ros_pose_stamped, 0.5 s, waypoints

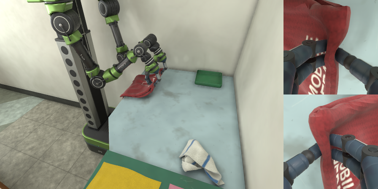R 518 -87 101, 0 0 -100, -100 1 0, 4, tips 0 -16 144, 12 4 145, -12 5 146. L 519 76 101, 0 0 -100, 100 0 0, 2, tips 0 11 143, 12 -8 144, -12 -8 146. Base. Camera 812 -915 676, -33 73 -60, 93 37 -6
right_pose: {position: {x: 0.5177, y: -0.0866, z: 0.1011}, orientation: {x: 0.702, y: -0.712, z: 0.000, w: 0.000}}
right_gripper: {position: 0.0036}
right_thumb: {thumb_x: 0.0000, thumb_y: -0.0162, thumb_z: 0.1438}
right_index: {index_x: 0.0115, index_y: 0.0041, index_z: 0.1454}
right_middle: {middle_x: -0.0115, middle_y: 0.0048, middle_z: 0.1456}
left_pose: {position: {x: 0.5192, y: 0.0756, z: 0.1006}, orientation: {x: -0.706, y: -0.709, z: 0.002, w: 0.001}}
left_gripper: {position: 0.0024}
left_thumb: {thumb_x: 0.0000, thumb_y: 0.0112, thumb_z: 0.1431}
left_index: {index_x: 0.0115, index_y: -0.0082, index_z: 0.1445}
left_middle: {middle_x: -0.0115, middle_y: -0.0083, middle_z: 0.1455}
base: {forward: 0.0000, left: 0.0000, turn_left: 0.000}

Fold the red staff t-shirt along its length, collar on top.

right_pose: {position: {x: 0.5161, y: -0.0865, z: 0.1020}, orientation: {x: 0.702, y: -0.712, z: 0.001, w: -0.001}}
right_gripper: {position: 0.0000}
right_thumb: {thumb_x: 0.0000, thumb_y: 0.0139, thumb_z: 0.1267}
right_index: {index_x: 0.0115, index_y: -0.0199, index_z: 0.1313}
right_middle: {middle_x: -0.0115, middle_y: -0.0208, middle_z: 0.1308}
left_pose: {position: {x: 0.5176, y: 0.0756, z: 0.1015}, orientation: {x: -0.706, y: -0.708, z: 0.001, w: 0.000}}
left_gripper: {position: 0.0000}
left_thumb: {thumb_x: 0.0000, thumb_y: -0.0175, thumb_z: 0.1251}
left_index: {index_x: 0.0115, index_y: 0.0137, index_z: 0.1327}
left_middle: {middle_x: -0.0115, middle_y: 0.0160, middle_z: 0.1325}
